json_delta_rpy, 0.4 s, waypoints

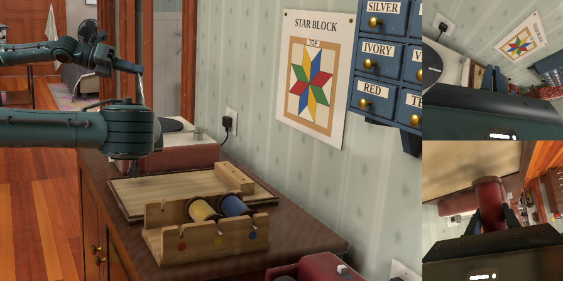R 475 122 100, 16 82 -55, -98 18 -2, 43. L 521 278 288, 89 -38 -24, -20 -81 55, 5. Base. Camera 175 -1074 500, 37 88 -28, 92 -38 4

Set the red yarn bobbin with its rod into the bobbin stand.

{"right": {"position": {"x": -0.3, "y": -23.9, "z": 77.7}, "rotation": {"roll": -24.7, "pitch": -0.1, "yaw": 0.0}, "grip": 0.31}, "left": {"position": {"x": 11.7, "y": -36.5, "z": -26.4}, "rotation": {"roll": -22.4, "pitch": -0.4, "yaw": -0.7}, "grip": 0.00}, "base": {"forward": -0.2, "left": 0.1, "turn_left": 0.0}}
